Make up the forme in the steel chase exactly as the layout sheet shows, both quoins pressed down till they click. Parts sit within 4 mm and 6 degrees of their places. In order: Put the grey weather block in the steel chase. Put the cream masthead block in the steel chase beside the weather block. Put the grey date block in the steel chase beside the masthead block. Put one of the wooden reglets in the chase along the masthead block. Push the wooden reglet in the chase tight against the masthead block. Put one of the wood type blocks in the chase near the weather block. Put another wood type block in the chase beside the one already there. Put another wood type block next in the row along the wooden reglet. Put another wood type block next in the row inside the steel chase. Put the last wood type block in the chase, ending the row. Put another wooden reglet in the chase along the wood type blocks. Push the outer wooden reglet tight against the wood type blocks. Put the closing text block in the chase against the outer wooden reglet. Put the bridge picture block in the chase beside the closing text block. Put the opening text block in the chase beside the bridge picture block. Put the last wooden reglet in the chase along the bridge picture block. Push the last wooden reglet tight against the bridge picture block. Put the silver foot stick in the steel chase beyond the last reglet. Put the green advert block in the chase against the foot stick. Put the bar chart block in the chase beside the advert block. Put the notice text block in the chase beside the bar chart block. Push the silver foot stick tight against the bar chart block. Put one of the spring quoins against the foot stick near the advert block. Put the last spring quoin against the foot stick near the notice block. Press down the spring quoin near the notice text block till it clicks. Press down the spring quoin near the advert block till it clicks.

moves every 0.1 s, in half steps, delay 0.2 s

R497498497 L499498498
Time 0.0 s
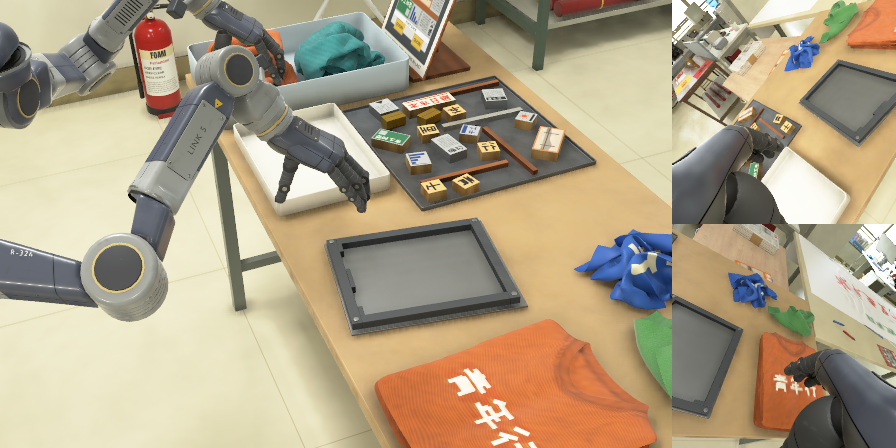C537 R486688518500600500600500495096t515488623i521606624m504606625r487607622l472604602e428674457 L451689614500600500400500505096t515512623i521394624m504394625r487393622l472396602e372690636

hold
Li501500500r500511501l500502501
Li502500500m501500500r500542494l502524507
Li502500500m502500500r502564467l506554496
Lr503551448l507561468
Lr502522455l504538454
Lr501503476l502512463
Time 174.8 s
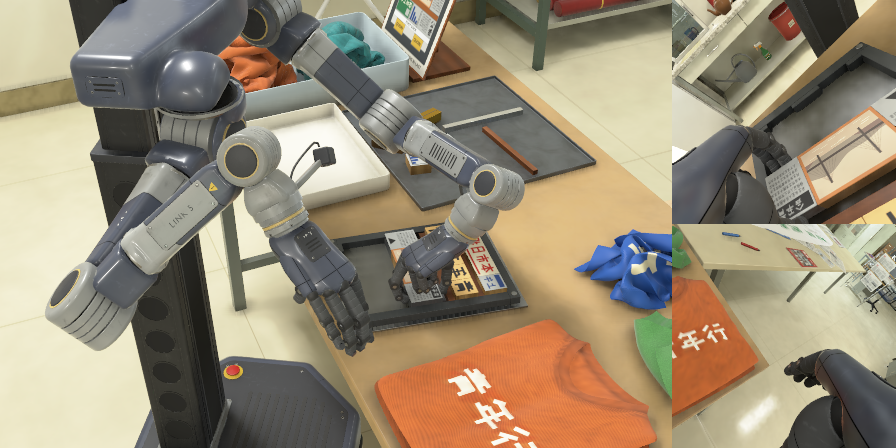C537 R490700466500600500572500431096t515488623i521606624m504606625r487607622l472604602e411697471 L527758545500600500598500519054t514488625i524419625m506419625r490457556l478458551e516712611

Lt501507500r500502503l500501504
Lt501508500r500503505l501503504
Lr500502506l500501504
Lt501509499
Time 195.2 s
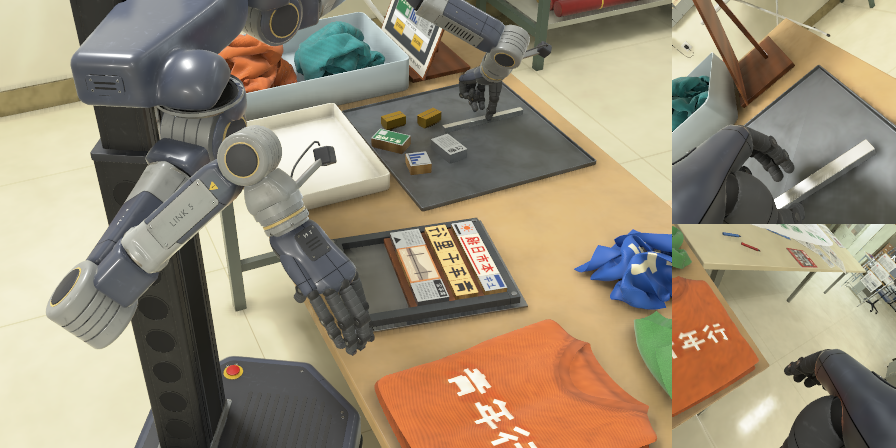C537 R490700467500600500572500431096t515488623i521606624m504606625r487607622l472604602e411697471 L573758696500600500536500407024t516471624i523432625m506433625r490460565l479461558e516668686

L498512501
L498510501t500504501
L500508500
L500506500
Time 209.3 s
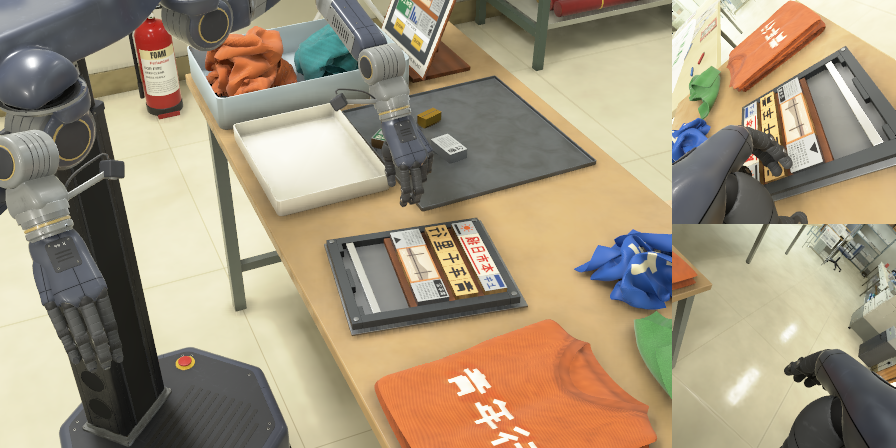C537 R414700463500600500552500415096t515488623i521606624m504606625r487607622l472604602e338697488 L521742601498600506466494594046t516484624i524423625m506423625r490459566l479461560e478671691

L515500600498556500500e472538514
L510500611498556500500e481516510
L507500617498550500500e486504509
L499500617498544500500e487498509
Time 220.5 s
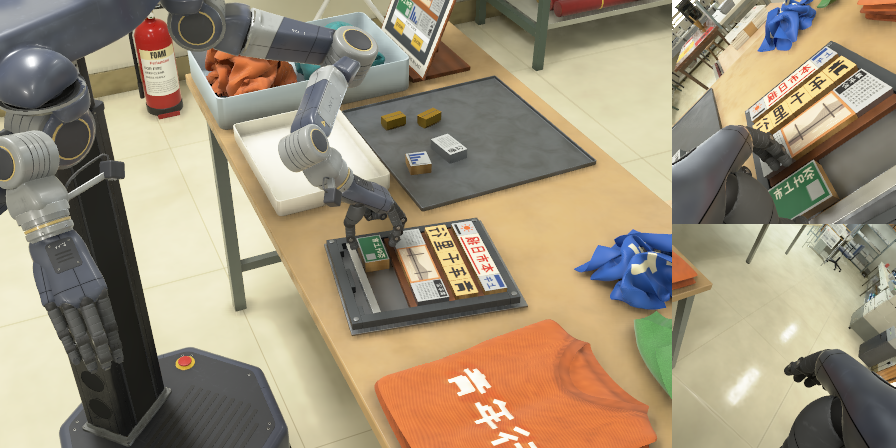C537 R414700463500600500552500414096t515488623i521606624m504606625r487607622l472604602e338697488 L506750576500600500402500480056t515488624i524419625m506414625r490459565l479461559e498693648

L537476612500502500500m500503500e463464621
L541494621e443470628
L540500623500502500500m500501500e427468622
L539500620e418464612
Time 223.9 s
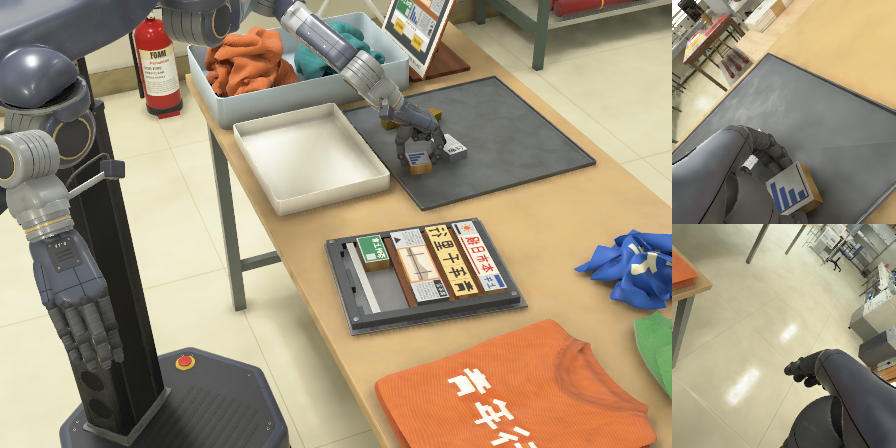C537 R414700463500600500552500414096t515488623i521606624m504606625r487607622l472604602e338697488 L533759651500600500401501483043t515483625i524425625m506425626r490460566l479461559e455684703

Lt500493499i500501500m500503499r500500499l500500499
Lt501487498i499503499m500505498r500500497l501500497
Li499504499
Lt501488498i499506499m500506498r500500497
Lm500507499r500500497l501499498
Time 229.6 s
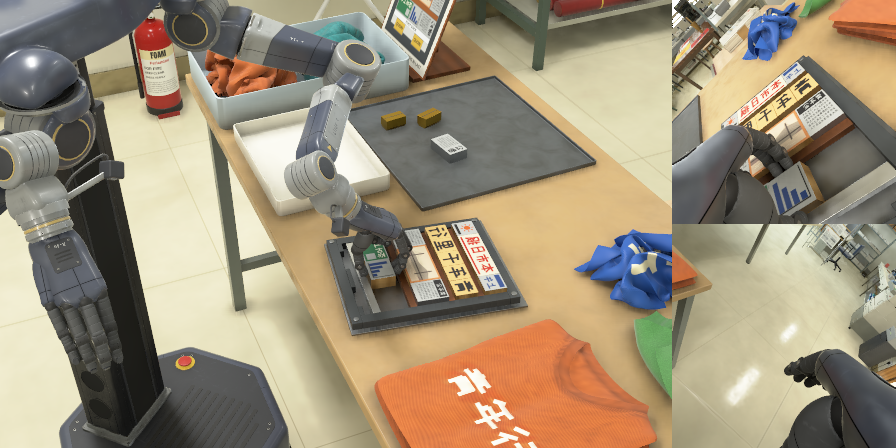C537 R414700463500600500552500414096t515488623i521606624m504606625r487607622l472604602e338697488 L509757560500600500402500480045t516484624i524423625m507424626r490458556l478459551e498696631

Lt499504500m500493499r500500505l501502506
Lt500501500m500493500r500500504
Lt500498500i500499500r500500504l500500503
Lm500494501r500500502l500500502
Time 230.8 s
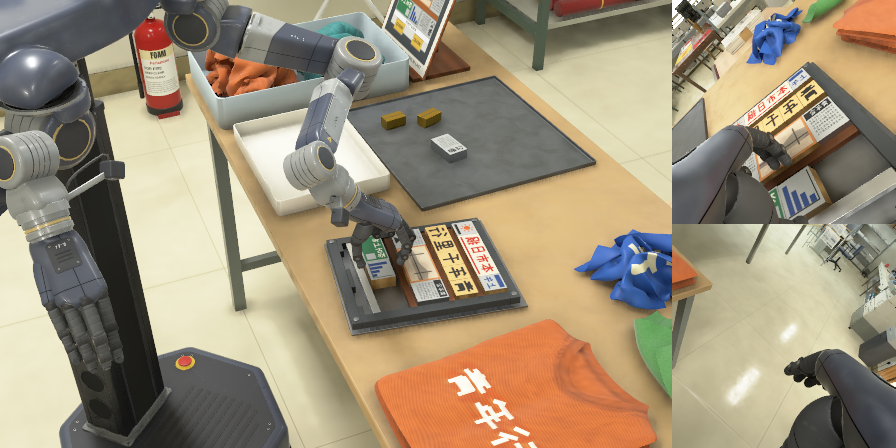C537 R414700463500600500552500414096t515488623i521606624m504606625r487607622l472604602e338697488 L509750561500600500402500480056t515488624i524419625m506414626r490459565l479461559e500692634

L540484606500492500500e490486602
L541498613500492500500m500501500e478490610
L541500613500490500500e468488608
L541500613500490500500e459490601
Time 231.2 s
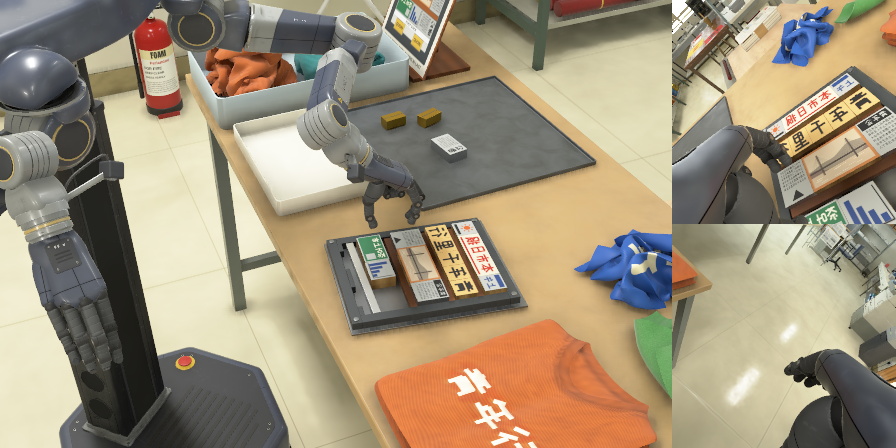C537 R414700463500600500552500414096t515488623i521606624m504606625r487607622l472604602e338697488 L517742581500600500403500474054t515487624i524419625m506418625r490460566l479461559e498688656

L541498613500492500500e452488597
L541498613500492500500e448482590
L543498613500490500500e444484579
L543500611500490500500e442486570
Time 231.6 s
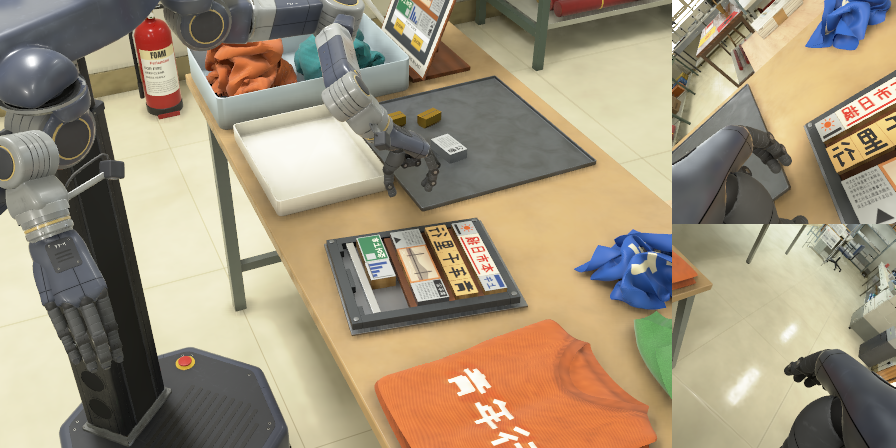C537 R414700463500600500552500414096t515488623i521606624m504606625r487607622l472604602e338697488 L527742606500600500405500467054t515487624i524419625m506419625r490460566l479461559e487685678

L541500611500492500500e442482562
L541498613500492498500e444482552
L541498613500490498500e449486543
L541498613500490500500e452488536
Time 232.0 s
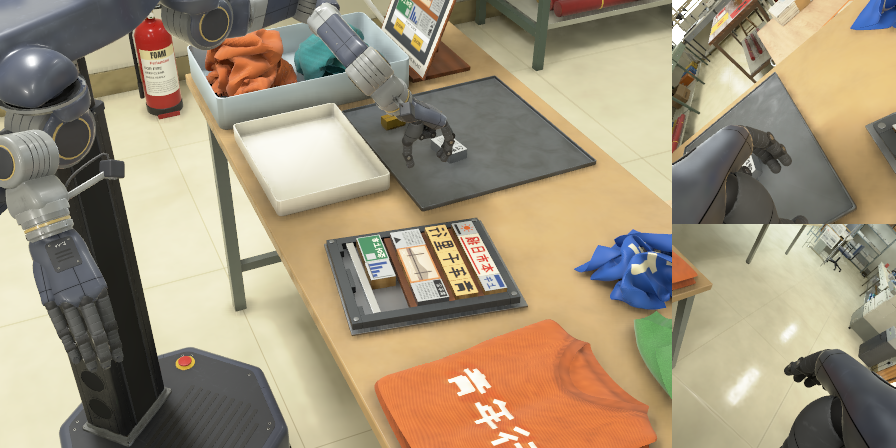C537 R414700463500600500552500414096t515488623i521606624m504606625r487607622l472604602e338697488 L536742631500600500408500461054t515487624i524419625m506419625r490460566l479461559e474681692

L539500610500490500500e458488529
L537506603500492498500
L532514590500494498500
L520524554500496500500
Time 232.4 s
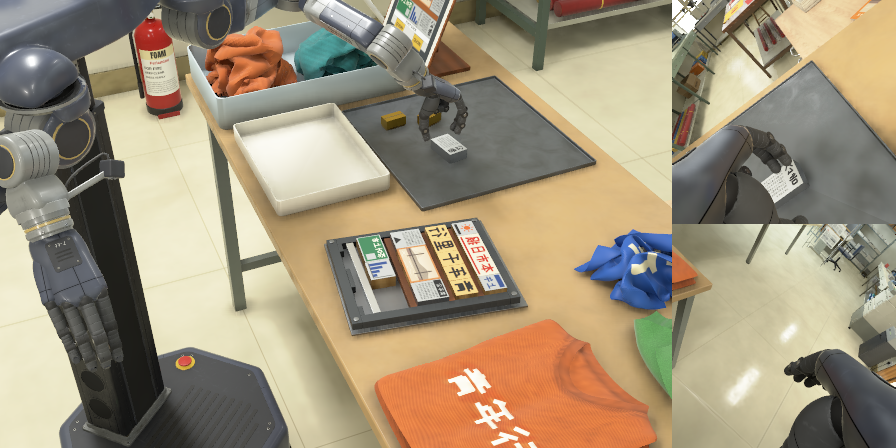C537 R414700463500600500552500414096t515488623i521606624m504606625r487607622l472604602e338697488 L546742656500600500411500454054t515487624i524419625m506419625r490460566l479461559e465679699

L506528518
L500518500
hold
hold
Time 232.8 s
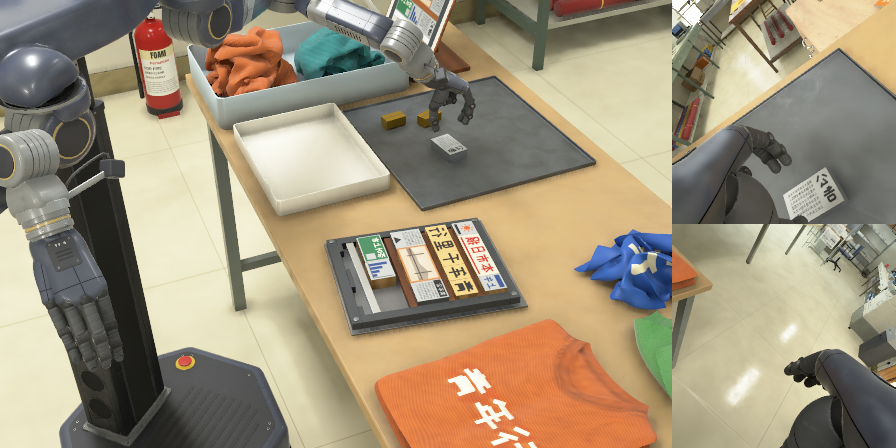C537 R414700463500600500552500414096t515488623i521606624m504606625r487607622l472604602e338697488 L550747666499600500412499452054t515487624i524419625m506419625r490460566l479461559e463682699

hold
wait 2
L496500499
hold
L498498500
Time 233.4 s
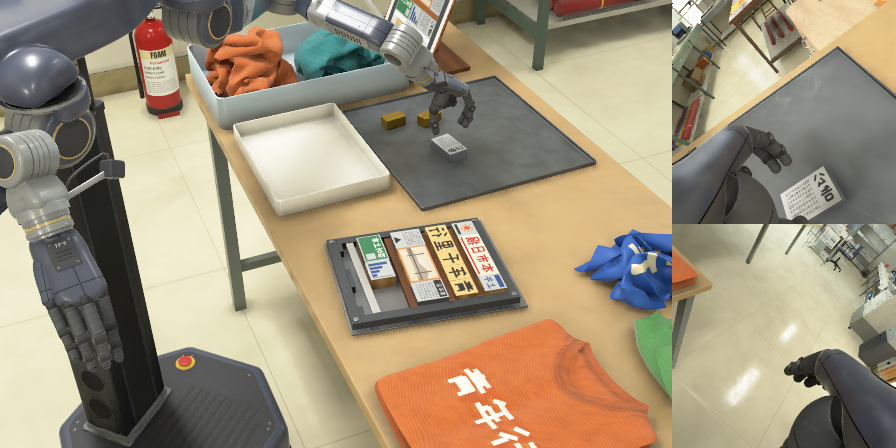C537 R414700463500600500552500414096t515488623i521606624m504606625r487607622l472604602e338697488 L550748665500600500412500452054t515487624i524419625m506419625r490460566l479461559e463682699

hold
hold
L498514500500498500500t500502500i500497500m500498500e505502497
L498528500e505510495
L500538500e501520494
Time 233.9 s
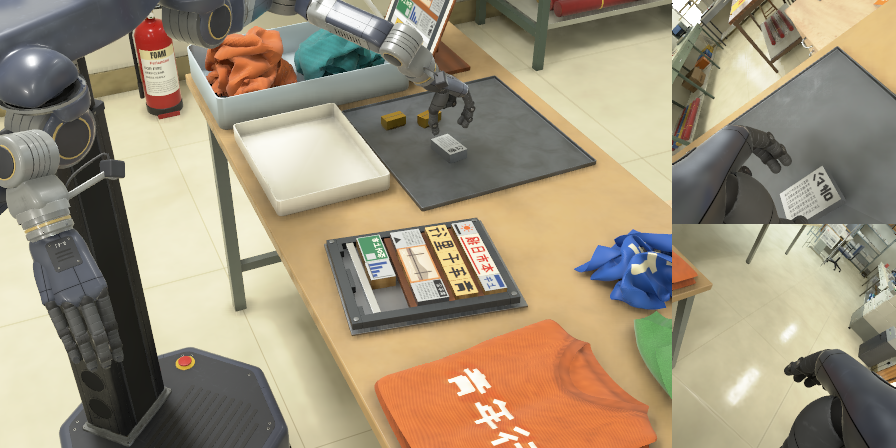C537 R414700463500600500552500414096t515488623i521606624m504606625r487607622l472604602e338697488 L550749665500600500412500452054t515488624i524419625m506418625r490460566l479461559e464682699

L500542502500500498500e499524494
L498534500e501518494
L498524500
hold
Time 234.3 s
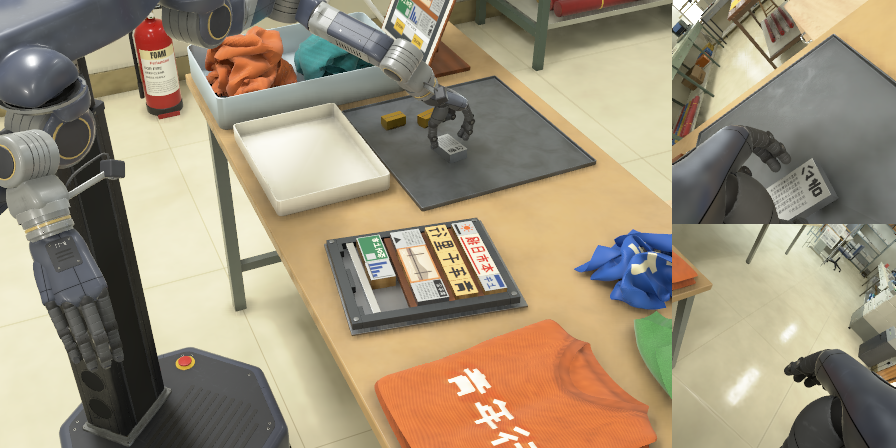C537 R414700463500600500552500414096t515488623i521606624m504606625r487607622l472604602e338697488 L550757665500600500413500452058t515489624i524416625m506417625r490460566l479461559e464687698

L498502500
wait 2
Lt500494500i500506500m500505500
hold
L498498501m500505500
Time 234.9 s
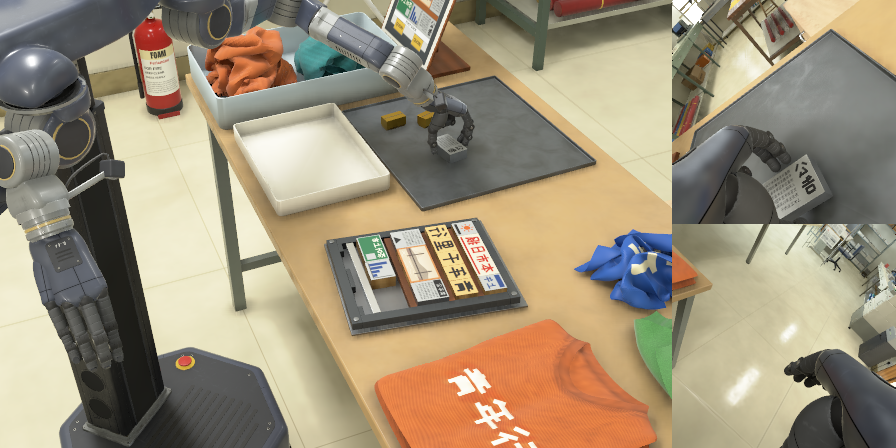C537 R414700463500600500552500414096t515488623i521606624m504606625r487607622l472604602e338697488 L550759665500600500412500452057t515489624i524416625m506417625r490460566l479461559e464688697

Lt500496500i500505500m500505500
Lt500496500i500505500m500505500
Lm500505500
Lt500501500i499500500m500501499
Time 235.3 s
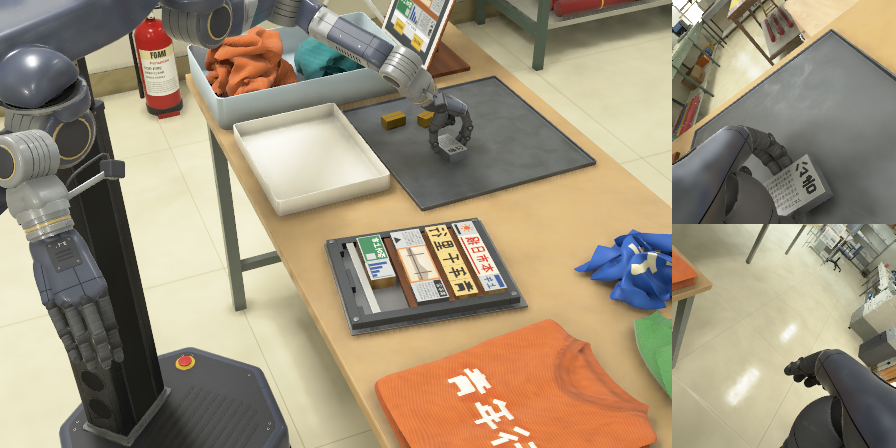C537 R414700463500600500552500414096t515488623i521606624m504606625r487607622l472604602e338697488 L550759665500600500413500452044t515483624i524424625m506424625r490460566l479461559e464688698

Lt500496500i499502500m500502499r500500499
Lt501491499i499504500m500504499r500500497l500500497
Lt501489499i500505500m500506499l501500497
Lt501490498i500505499r500500497
Lt501489498i500507499m500507498r500500497l501499498
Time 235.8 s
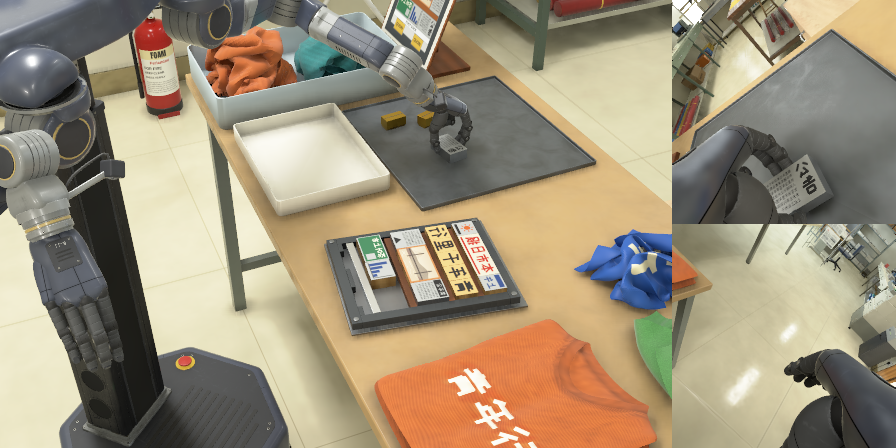C537 R414700463500600500552500414096t515488623i521606624m504606625r487607622l472604602e338697488 L550759665500600500412500452041t515481624i524425626m506425625r490460564l479461557e464688698

Ll500500498
Lr500500497l500500498
Lr500500497l500500498
L498490500
L498474500t500489498r500499498l500499498
L498446493
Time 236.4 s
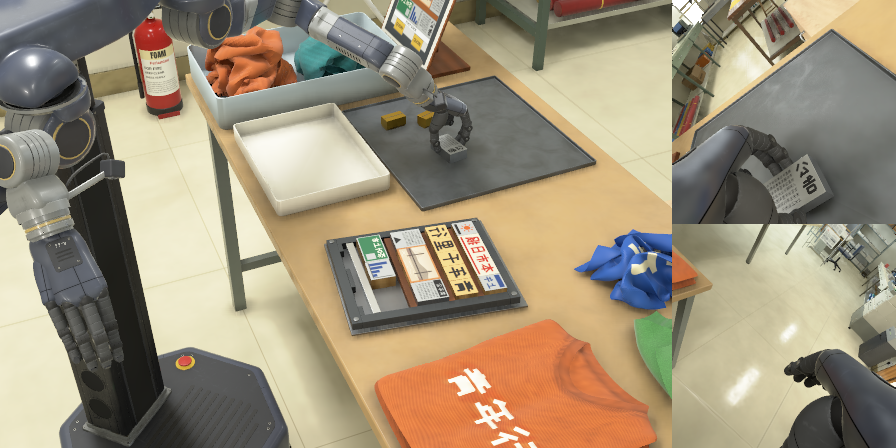C537 R414700463500600500552500414096t515488623i521606624m504606625r487607622l472604602e338697488 L550759665500600500413500452041t515481624i524425625m507425625r490460559l479460554e464688698

L493416480500502500500e506456508
L482416448500504500500t501488498r499499499l500499499e516456502
L472446413500506500500e530480487
L465476389500508500500e543498473
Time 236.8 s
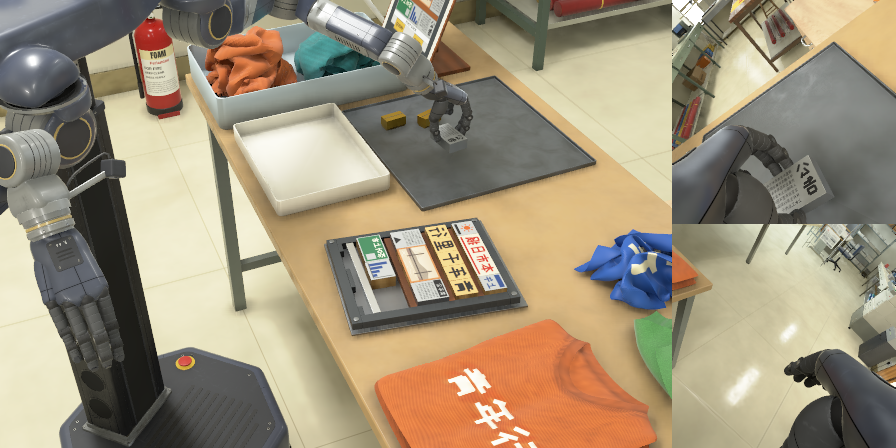C537 R414700463500600500552500414096t515488623i521606624m504606625r487607622l472604602e338697488 L549746662500600500412501452041t515481624i524426625m507425625r490459558l479459552e465680699

L464492382500508500500r500499499l500500499e552506465
L462498382500508502500e558512454
L462496384500508502500e560514447
L462496384500508500500e562512439
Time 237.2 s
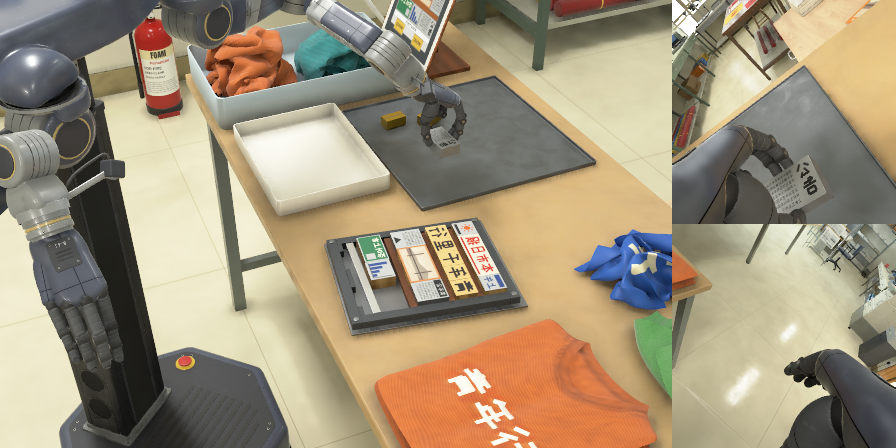C537 R414700463500600500552500414096t515488623i521606624m504606625r487607622l472604602e338697488 L541742638500600500409500458041t515481624i524426625m507425625r490458557l478458551e476682691

L462496384500508500500e562512429
L460498383500510500500e558516421
L462498384500510500500e554516410
L462496386500508500500e552508403
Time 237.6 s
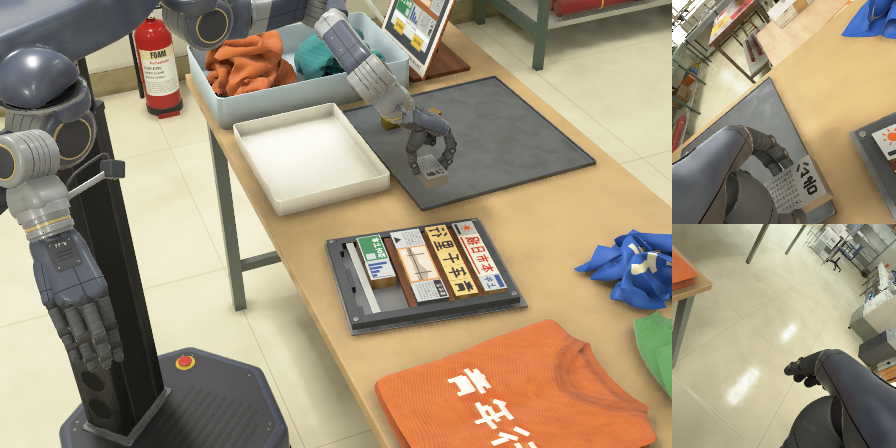C537 R414700463500600500552500414096t515488623i521606624m504606625r487607622l472604602e338697488 L533742611500600500407500463041t515481624i524426625m507425625r490458556l478458551e489685675

L462496384500508500500e545508400
L464496384498508500500e534510393
L462498386498508500500e526506393
L462496386500508500500e517506387
